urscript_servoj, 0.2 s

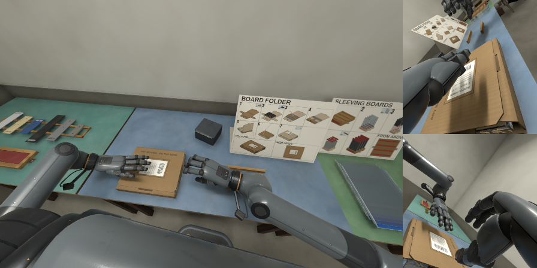R joints 11 54 -58 141 70 -10 -34, 315 88 951, 12 75 -65, 12 64 76, 50, tips 16 14 124, 27 80 125, 6 80 125, -16 80 121. L joints -38 45 27 120 104 -78 -78, 301 382 847, 11 -23 -97, -38 89 -25, 27, tips 58 -103 74, 33 -142 97, 6 -151 103, -22 -145 97. Torso joints 670. Base. Head 12 50. Camera 125 16 1421, 63 13 -77, 21 -98 0
servoj([0.1934, 0.9418, -1.0117, 2.4594, 1.2279, -0.1807, -0.5925]) # right
rq_move(123) # right
set_thumb([0.016, 0.014, 0.124]) # right
set_index([0.027, 0.080, 0.125]) # right
set_middle([0.006, 0.080, 0.125]) # right
set_ring([-0.016, 0.080, 0.121]) # right
servoj([-0.6718, 0.7786, 0.4760, 2.0912, 1.8225, -1.3686, -1.3577]) # left
rq_move(183) # left
set_thumb([0.058, -0.103, 0.074]) # left
set_index([0.033, -0.142, 0.097]) # left
set_middle([0.006, -0.151, 0.103]) # left
set_ring([-0.022, -0.145, 0.097]) # left
set_torso([0.670])
set_base([0.000, 0.000, 0.0000])
set_head([0.2103, 0.8742])

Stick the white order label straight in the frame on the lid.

servoj([0.1904, 0.9408, -1.0096, 2.4608, 1.2237, -0.1833, -0.5901]) # right
set_thumb([0.017, 0.014, 0.124]) # right
set_index([0.027, 0.079, 0.125]) # right
set_middle([0.006, 0.079, 0.125]) # right
servoj([-0.6739, 0.8174, 0.5788, 1.9962, 1.9053, -1.4652, -1.4080]) # left
rq_move(181) # left
set_thumb([0.059, -0.104, 0.074]) # left
set_index([0.033, -0.142, 0.096]) # left
set_middle([0.006, -0.153, 0.101]) # left
set_ring([-0.022, -0.144, 0.097]) # left
set_base([0.000, 0.000, 0.0002])
set_head([0.2085, 0.8734])
